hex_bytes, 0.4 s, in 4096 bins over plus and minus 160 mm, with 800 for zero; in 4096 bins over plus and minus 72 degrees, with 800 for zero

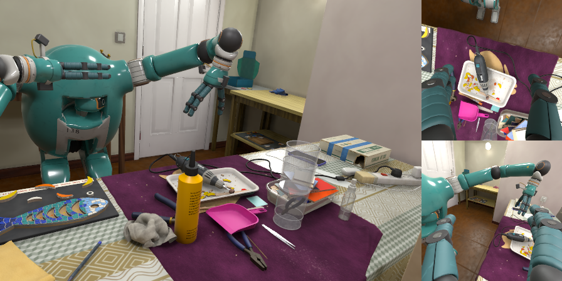R -322 123 824, 59 7 81, 80 -20 -56, 126, tips 0 -75 146, 12 74 147, -12 74 147. L 7 224 962, -22 97 6, 69 11 71, 126, tips 0 75 145, 12 -74 147, -12 -74 147. Base. Camera 450, 3 32 95, 99 -11 0

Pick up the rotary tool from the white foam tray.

8008008008008008000008008008008008008008008008007A67837D67A67C86F7000800800800800800800800800800800800800
